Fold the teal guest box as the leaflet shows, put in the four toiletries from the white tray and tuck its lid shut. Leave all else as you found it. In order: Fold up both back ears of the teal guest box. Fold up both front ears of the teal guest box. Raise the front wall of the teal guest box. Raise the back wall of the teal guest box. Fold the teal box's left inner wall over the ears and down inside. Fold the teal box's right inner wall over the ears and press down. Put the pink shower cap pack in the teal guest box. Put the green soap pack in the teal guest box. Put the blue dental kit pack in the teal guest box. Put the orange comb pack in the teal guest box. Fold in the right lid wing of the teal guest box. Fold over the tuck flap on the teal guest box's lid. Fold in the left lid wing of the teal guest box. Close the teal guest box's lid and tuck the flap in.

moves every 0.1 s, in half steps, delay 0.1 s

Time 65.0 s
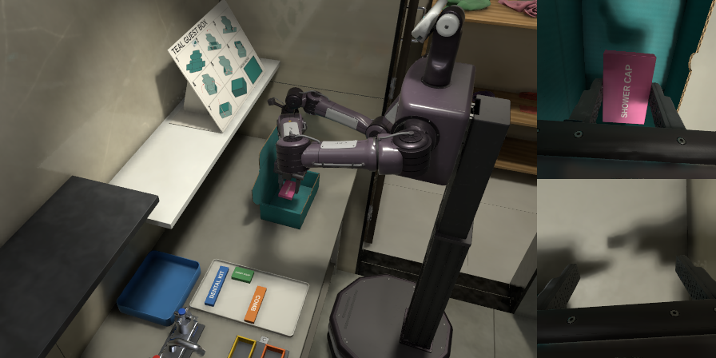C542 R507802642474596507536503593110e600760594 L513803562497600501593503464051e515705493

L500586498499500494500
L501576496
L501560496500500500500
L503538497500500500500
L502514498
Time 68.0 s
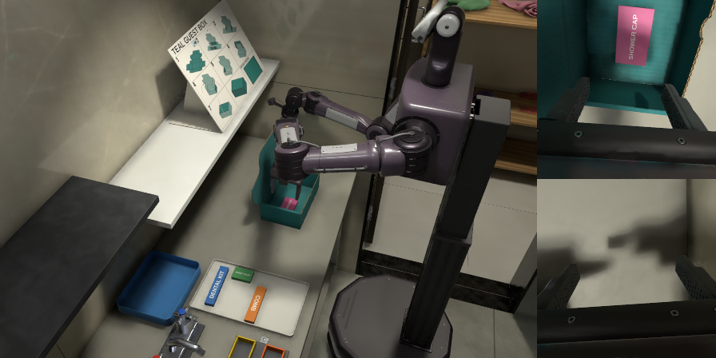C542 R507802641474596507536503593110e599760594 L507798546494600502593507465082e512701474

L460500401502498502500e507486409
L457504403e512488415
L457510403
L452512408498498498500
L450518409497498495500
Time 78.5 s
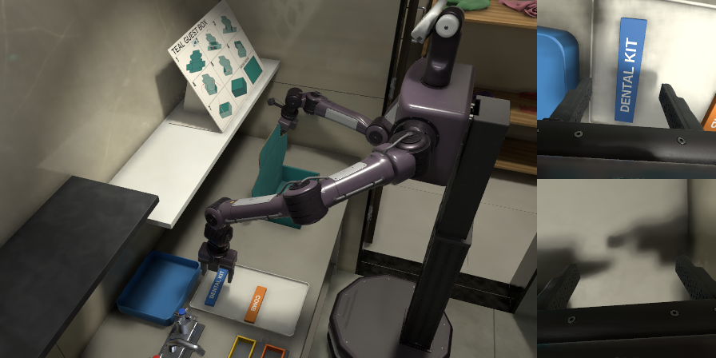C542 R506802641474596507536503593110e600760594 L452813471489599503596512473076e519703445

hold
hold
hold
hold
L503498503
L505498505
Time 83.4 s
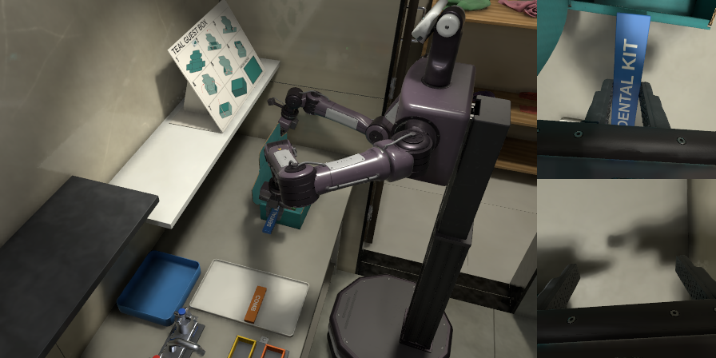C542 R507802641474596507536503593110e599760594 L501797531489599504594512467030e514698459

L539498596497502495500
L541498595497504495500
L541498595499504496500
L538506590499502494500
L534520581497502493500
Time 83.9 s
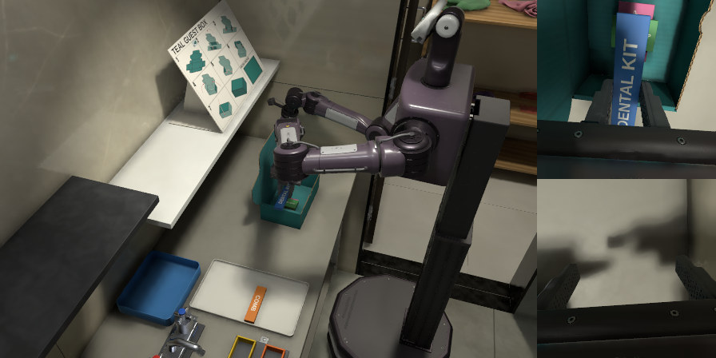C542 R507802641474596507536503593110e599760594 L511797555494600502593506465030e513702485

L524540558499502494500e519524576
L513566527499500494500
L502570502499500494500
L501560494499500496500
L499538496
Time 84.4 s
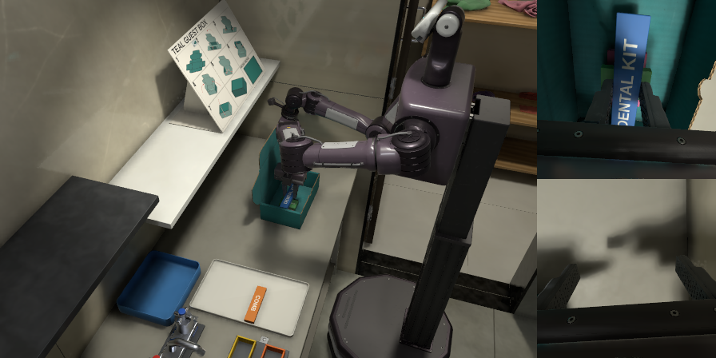C542 R507802641474596507536503593110e600760594 L514813564500600500593500464030e517710498

L501516496
hold
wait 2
L500500498500500500519
hold
hold
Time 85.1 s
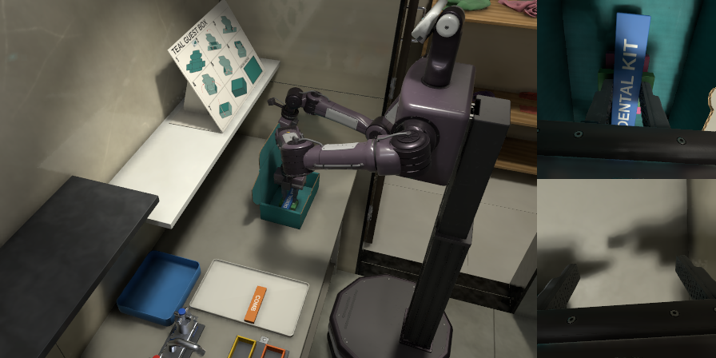C542 R507802641474596507536503593110e600760594 L514815564500600500593500464029e518712498

hold
hold
hold
L502474498
L502432498503500505500
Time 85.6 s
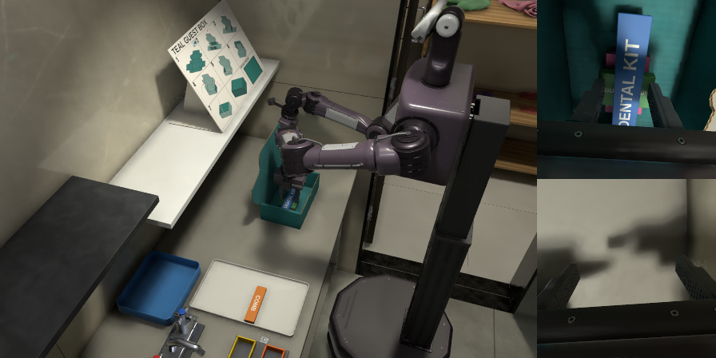C542 R507802641474596507536503593110e600760594 L514815563500600500593500464048e518711498

L497416483505500507500
L493428458503498507500e479456453
L486454434501498506500
L480480414501498504500
L476498403502498502500
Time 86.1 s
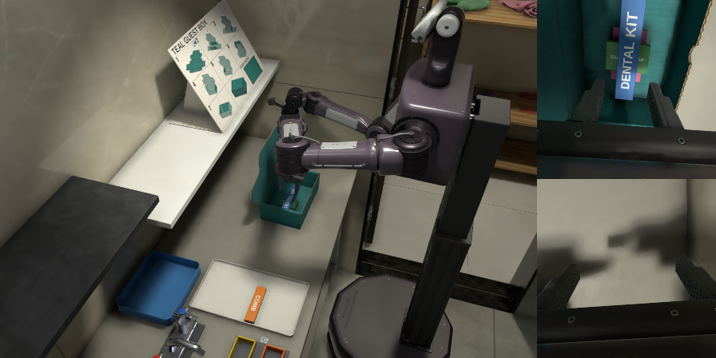C542 R507802641474596507536503593110e600760594 L511798554494600502593507465048e512701481

L474500400502498502500
L476500401502500502500
L476500403502500502500e513488413
L476502403500498502500e518488418
L476506403e523492423
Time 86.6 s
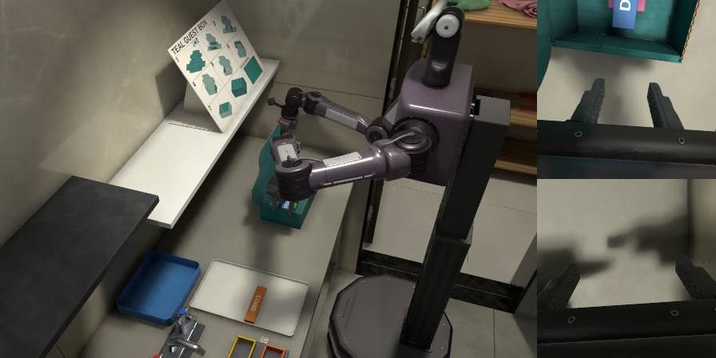C542 R507802641474596507536503593110e599760594 L504798526491600504594509466048e515699454

L476510403498498498500e526492426
L476512403499498496500
L473512404
L475514405499498496500
L475514407497498495500
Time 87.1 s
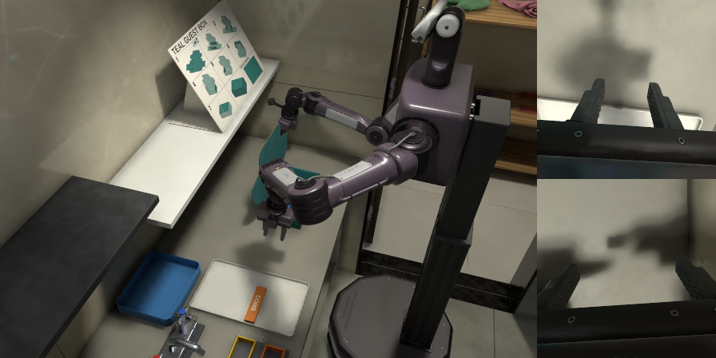C542 R506802641474596507536503593110e599760594 L497802499494600503594507467048e524697434

L475514407
L475512405499500496500
L475512405499498496500e522492472
L475514405497498495500
L475512407
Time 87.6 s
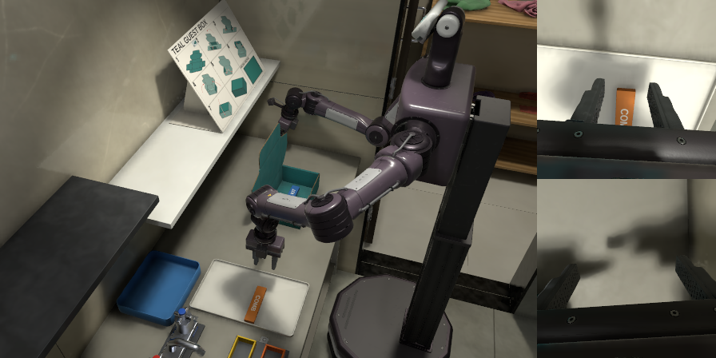C542 R507802641474596507536503593110e599760594 L489806470499600501595501469048e532696424

L477522415498498498500
L479538428
L484534450
L494516478498500500500
hold
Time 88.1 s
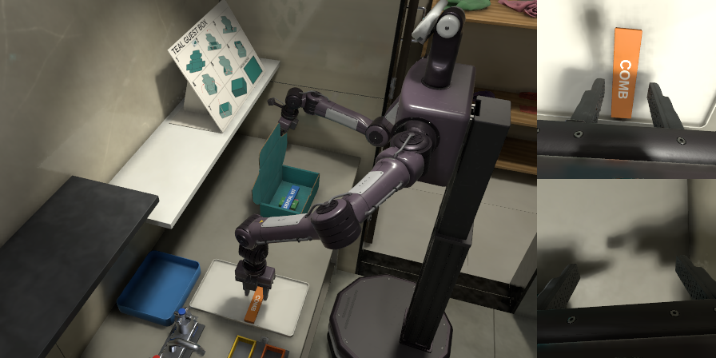C542 R506802641474596507536503593110e599760594 L483814453500600501595500470048e534698422

hold
L504496501
hold
L502500500
L502518500
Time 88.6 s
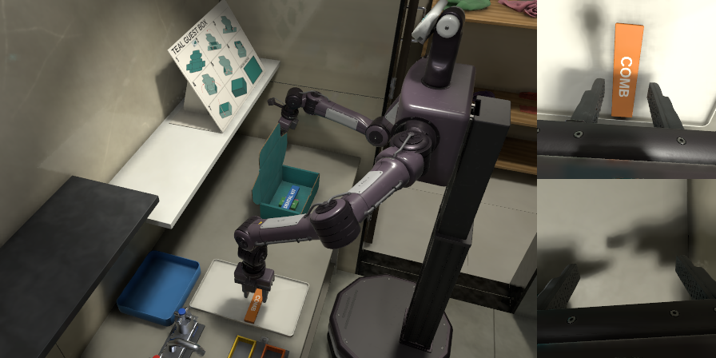C542 R507802641474596507536503593110e599760594 L484814453500600500595500470048e534698423

L502536502
L502538502
L503532503
L504518501
hold
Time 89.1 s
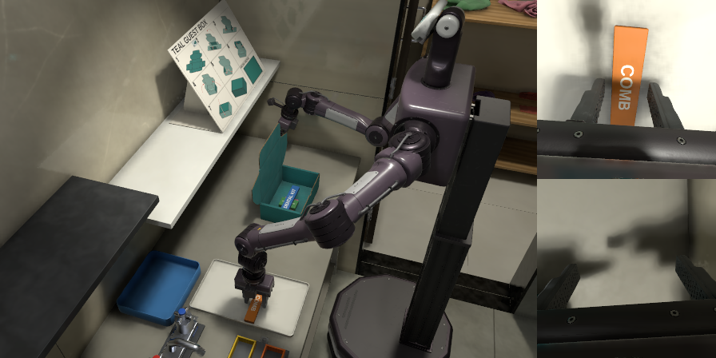C542 R506802641474596507536503593110e599760594 L483823454501600500595499470048e531702426

hold
hold
L502496500500500500480
hold
hold
hold
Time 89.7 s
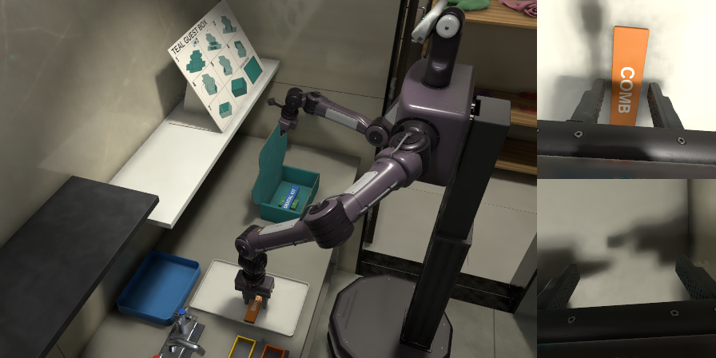C542 R506802641474596507536503593110e599760594 L483823453501600500595499470048e531702426

L504498501
hold
L503492503
L504464509
L506436522502500502500
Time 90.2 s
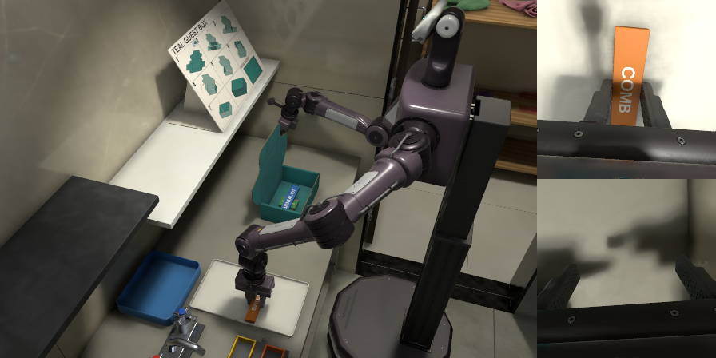C542 R506802641474596507536503593110e599760594 L484820454501600500595499470031e532701425

L515440552501500504500e504478493
L524458581501500504500e487486512
L525468595501502504500
L524472599501502504500
L527474596501502504500
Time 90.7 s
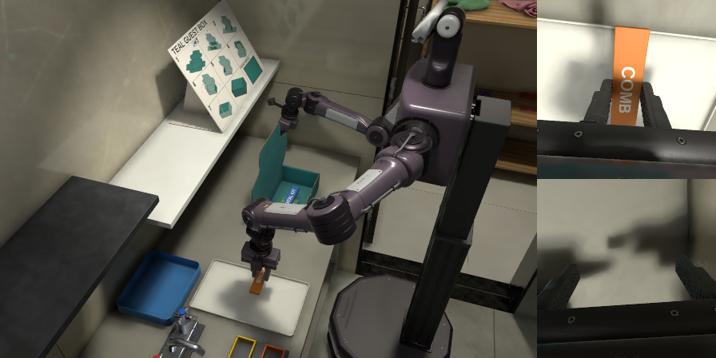C542 R507802641474596507536503593110e599760595 L489808475496600501595504469031e531697426

L527472596
L527472594502502502500e466496544
L527470596503502505500e464494554
L525472595501502504500
L526474598501502504500
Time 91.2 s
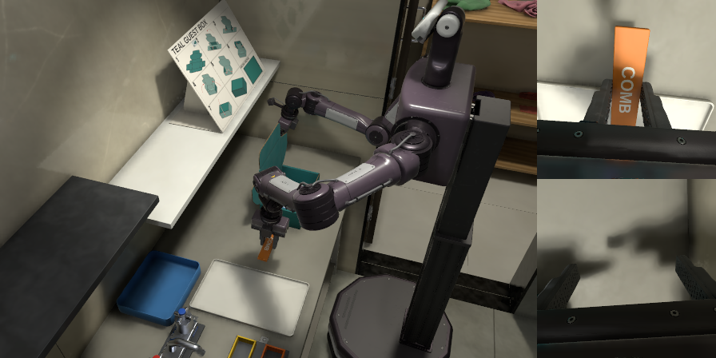C542 R507802641474596507536503593110e600760594 L495800502493600503594508467031e522697438

L528478596502502502500
L529482594
L530488597500502500500
L532494597e474504595
L532498597500502498500
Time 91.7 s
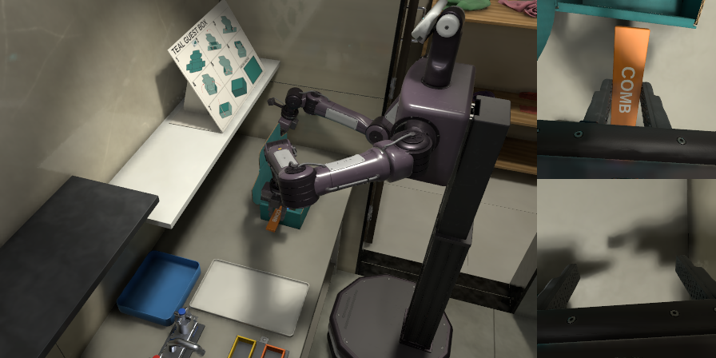C542 R506802641474596507536503593110e600760594 L503797529492600503594509466031e514698459

L533498595498502498500
L535498595498500498500
L535500595500500498500
L534504591499502496500
L529512584499502496500e515510593
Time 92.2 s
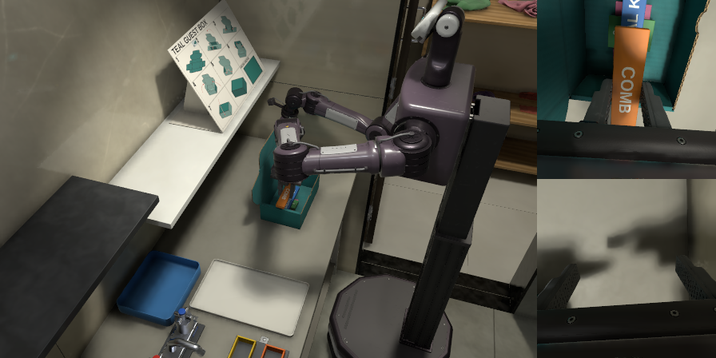C542 R507802641474596507536503593110e600760594 L511797555495600502593505465031e513702485

L521540556499500494500
L509564524497500493500
L503564503
L500550498500500498500
L501526496500500498500
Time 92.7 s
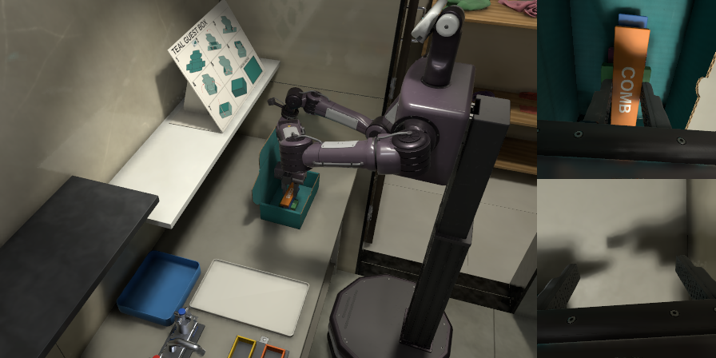C542 R507802641474596507536503593110e600760594 L514811564500600500593500464031e517710497

L501506496
hold
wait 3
L499498494
hold
hold
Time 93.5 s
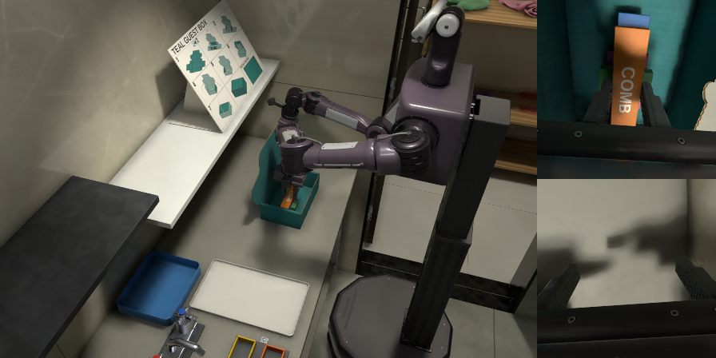C542 R507802641474596507536503593110e600760594 L514812563500600500593500464031e517710497

hold
L500498498500500500540
L500498498500500500540
L502498498500500500540
L502500498500500500540
L502500498500500500534
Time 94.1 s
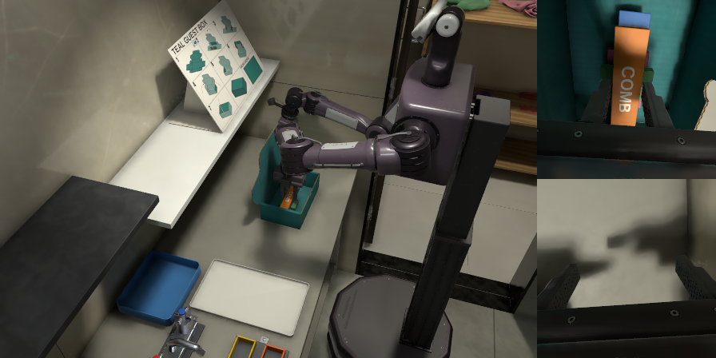C542 R507802641474596507536503593110e600760594 L514812563500600500593500464049e517710497

hold
L501498496
hold
L500478498
L502444498
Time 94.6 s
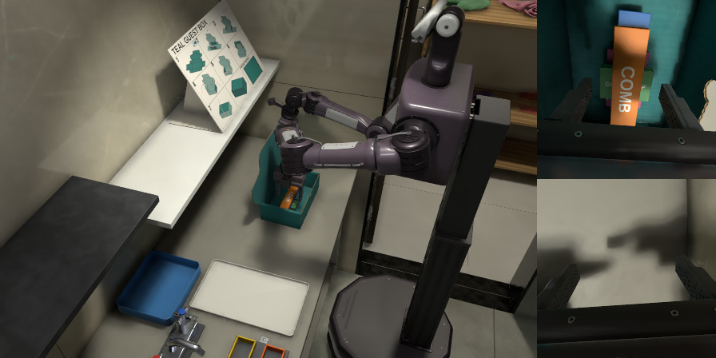C542 R507802641474596507536503593110e600760594 L514812563500600500593499464076e517709497

L497432483
L490446459
L483470437e484474441
L479488424
L478500422
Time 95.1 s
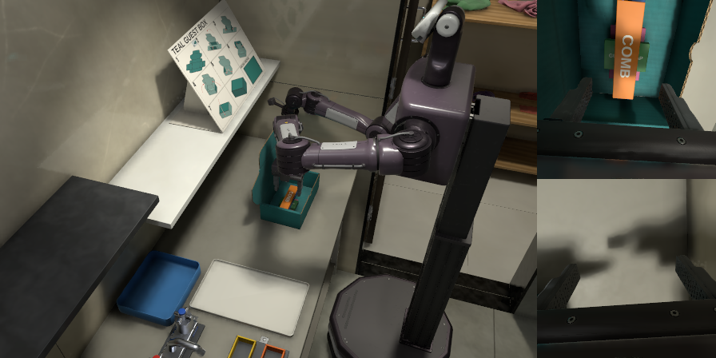C542 R507802641474596507536503593110e600760594 L511799553500600500593500464076e513702483

L481510426
L487512448
L495506476
hold
hold
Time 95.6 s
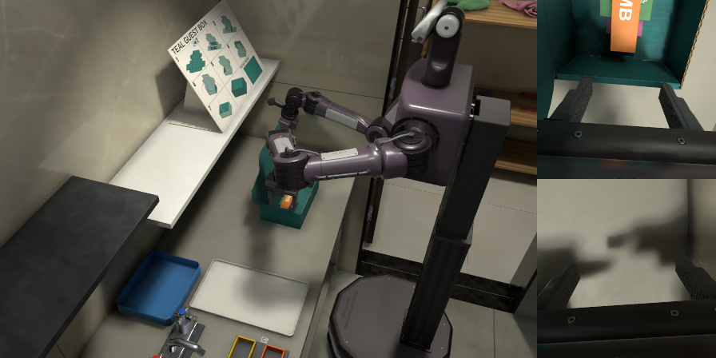C542 R506802641474596507536503593110e599760594 L507801540500600500593500464076e512702473

hold
hold
R495498487 L500510500
R485498474 L498522500
R482498471 L498524500
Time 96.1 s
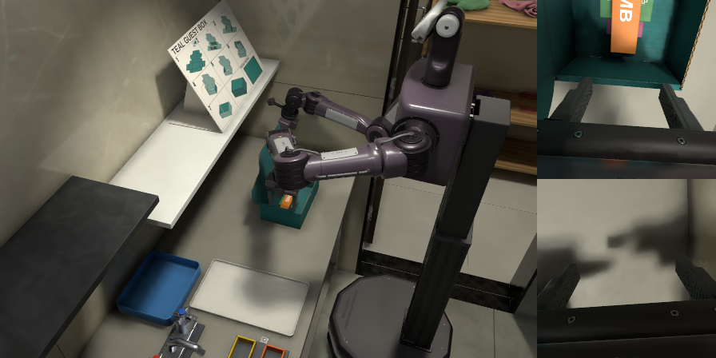C542 R506802639474596507536503593110e599760594 L506803540500600500593500464076e513703474

R489498473500498500500 L500516498
R516500473 L499516496
R542500474
R555500473 L501516496
R554500469
